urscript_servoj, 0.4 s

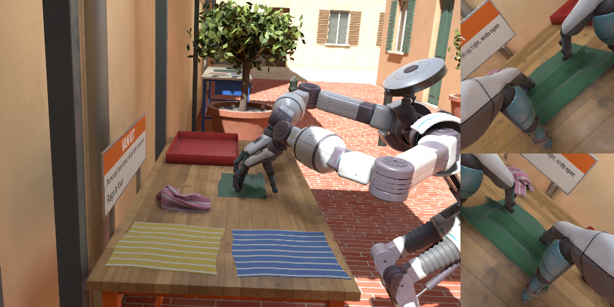R joints 139 33 -102 106 -113 66 -112, 782 10 875, -5 -1 -100, 97 22 -6, 119, tips 22 -14 152, 30 129 154, 5 130 155. L joints 121 54 -80 111 64 -72 47, 782 196 876, -4 1 -100, -98 20 5, 119, tips 21 14 152, 30 -130 153, 6 -130 155. Torso joints 270. Base. Camera 881 1900 1459, 0 -97 -26, -100 -2 4
servoj([2.4233, 0.5681, -1.7810, 1.8496, -1.9692, 1.1581, -1.9563]) # right
rq_move(0) # right
set_thumb([0.022, -0.014, 0.152]) # right
set_index([0.030, 0.129, 0.154]) # right
set_middle([0.005, 0.130, 0.155]) # right
servoj([2.1171, 0.9512, -1.3971, 1.9322, 1.1240, -1.2565, 0.8219]) # left
rq_move(0) # left
set_thumb([0.021, 0.014, 0.152]) # left
set_index([0.030, -0.130, 0.153]) # left
set_middle([0.006, -0.130, 0.155]) # left
set_torso([0.270])
set_base([0.000, 0.000, 0.0000])

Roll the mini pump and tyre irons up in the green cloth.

servoj([2.4329, 0.5819, -1.7854, 1.9041, -1.9789, 1.1733, -1.9168]) # right
set_index([0.030, 0.130, 0.153]) # right
servoj([2.1130, 0.9763, -1.3910, 1.9876, 1.1196, -1.2712, 0.8488]) # left
set_base([0.000, 0.000, 0.0001])
